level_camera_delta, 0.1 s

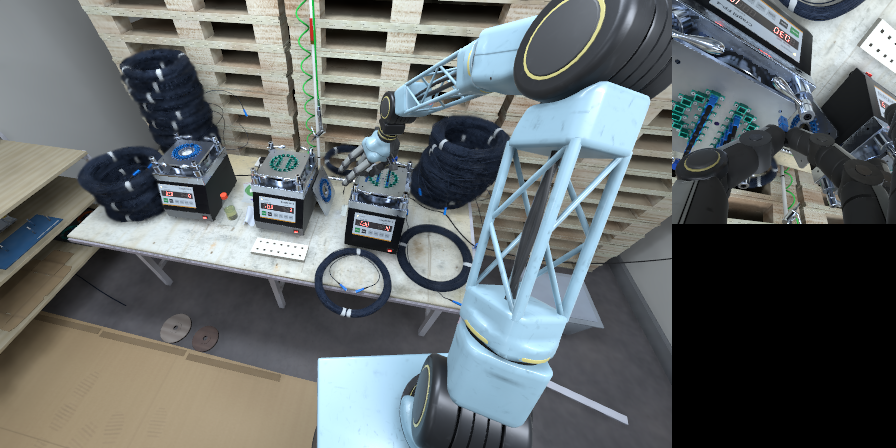R 121 616 769, -18 96 22, -95 -11 -29, 0, tips 0 -11 175, 30 99 175, 0 11 177, -30 96 176. Base. Head -2 50. Camera 989, 0 76 65, 100 0 0

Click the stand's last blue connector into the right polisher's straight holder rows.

R535519520502501501500t500510496i500500500m500485493r500500500 B500500500
